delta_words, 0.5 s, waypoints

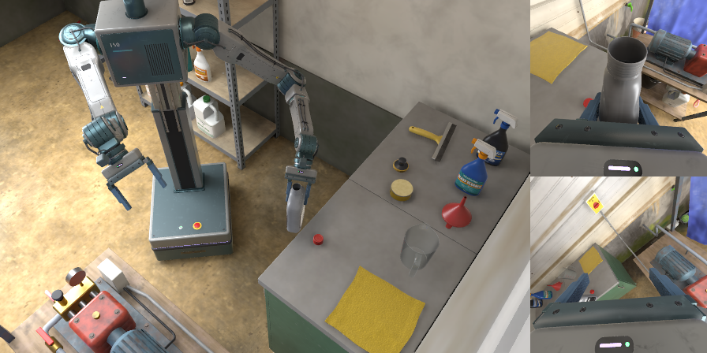R -371 1102 796, 51 69 -51, -86 38 -35, 110. L 69 1486 1035, -18 65 -74, -97 0 24, 56. Camera 2540, -3 79 61, 100 3 0

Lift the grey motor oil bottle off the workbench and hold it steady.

R left 20 down 188 away 57 tipnear 23 ccw 28 tipright 11 L left 199 up 18 near 82 tipnear 1 cw 38 close 10
